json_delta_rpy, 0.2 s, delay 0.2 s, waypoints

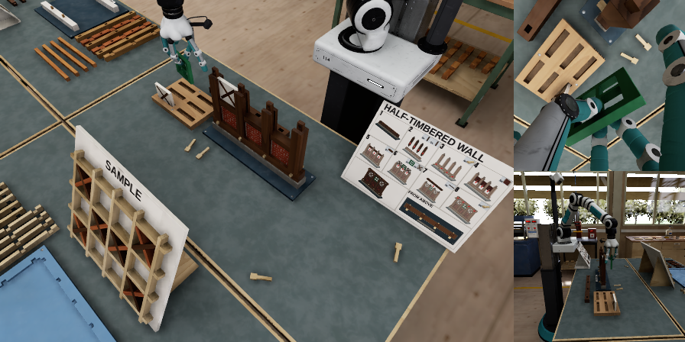R 481 -404 311, 4 3 -100, 99 -16 3, 7, tips 0 -9 146, 90 -30 145, 7 10 147, -7 10 147, -100 -33 140. Base. Camera 1017 441 1007, -43 -41 -81, -68 73 -1

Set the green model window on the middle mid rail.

{"arm": {"position": {"x": -4.1, "y": 100.0, "z": 42.7}, "rotation": {"roll": 0.2, "pitch": 1.1, "yaw": 4.0}, "grip": 0.00, "thumb": {"thumb_x": 0.0, "thumb_y": 10.4, "thumb_z": -6.4}, "index": {"index_x": -0.3, "index_y": 0.2, "index_z": 0.2}, "middle": {"middle_x": -6.8, "middle_y": -8.1, "middle_z": -5.4}, "ring": {"ring_x": 6.7, "ring_y": -8.0, "ring_z": -5.8}, "little": {"little_x": -0.5, "little_y": 0.4, "little_z": -0.2}}, "base": {"forward": -0.2, "left": -0.3, "turn_left": 0.0}}
